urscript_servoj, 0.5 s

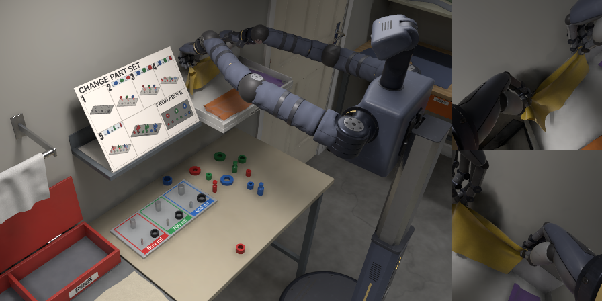R joints 82 16 -64 60 33 -53 42, 814 -94 511, 45 5 -89, 89 9 45, 0, tips 16 40 124, 21 51 126, 4 47 125, -12 47 122, -27 49 110. L joints 100 11 -97 39 88 -47 16, 808 84 520, 20 -6 -98, -94 28 -21, 0, tips 15 -45 122, 22 -56 126, 5 -54 125, -13 -48 122, -27 -50 109. Torso joints 900. Base. Camera -315 1376 1431, 46 -64 -62, -79 -61 4
servoj([1.4232, 0.2875, -1.1236, 1.0460, 0.5675, -0.9214, 0.7284]) # right
rq_move(255) # right
set_thumb([0.016, 0.040, 0.124]) # right
set_index([0.021, 0.051, 0.126]) # right
set_middle([0.004, 0.047, 0.125]) # right
set_ring([-0.012, 0.047, 0.122]) # right
set_little([-0.027, 0.049, 0.110]) # right
servoj([1.7538, 0.1854, -1.6877, 0.6755, 1.5405, -0.8223, 0.2740]) # left
rq_move(255) # left
set_thumb([0.015, -0.045, 0.122]) # left
set_index([0.022, -0.056, 0.126]) # left
set_middle([0.005, -0.054, 0.125]) # left
set_ring([-0.013, -0.048, 0.122]) # left
set_little([-0.027, -0.050, 0.109]) # left
set_torso([0.900])
set_base([0.000, 0.000, 0.0000])

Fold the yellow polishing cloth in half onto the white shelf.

servoj([1.4232, 0.2872, -1.1236, 1.0451, 0.5672, -0.9213, 0.7285]) # right
rq_move(254) # right
set_thumb([0.021, 0.078, 0.101]) # right
set_index([0.018, 0.026, 0.113]) # right
set_middle([0.005, 0.035, 0.118]) # right
servoj([1.7534, 0.1850, -1.6868, 0.6739, 1.5415, -0.8227, 0.2715]) # left
set_thumb([0.020, -0.077, 0.103]) # left
set_index([0.019, -0.033, 0.115]) # left
set_middle([0.005, -0.043, 0.119]) # left
set_ring([-0.013, -0.049, 0.122]) # left
set_little([-0.027, -0.051, 0.109]) # left
set_base([0.000, 0.000, -0.0002])
